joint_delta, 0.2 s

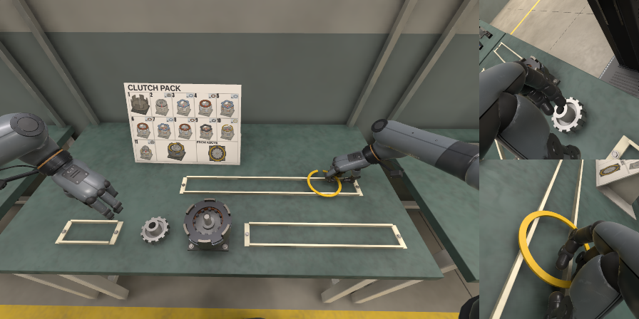R joints 49 70 -68 67 132 -60 -88, 556 -398 12, 0 1 -100, 26 97 1, 15, tips 17 24 108, 26 69 109, 6 44 75, -13 40 67. L joints 23 87 -28 110 124 -84 -91, 423 330 148, 1 0 -100, 42 91 1, 51, tips 17 -13 123, 27 -81 125, 6 -81 124, -13 -40 67. Torso joints 739. Base. Camera 130 -6 632, 67 -5 -74, -7 -100 0

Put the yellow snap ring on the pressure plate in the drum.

R498495501495498502498499t500500500i500500500m500500500r500500499 L501499500499500499500501t500500500i500501500m500500500r500500500 B500500500
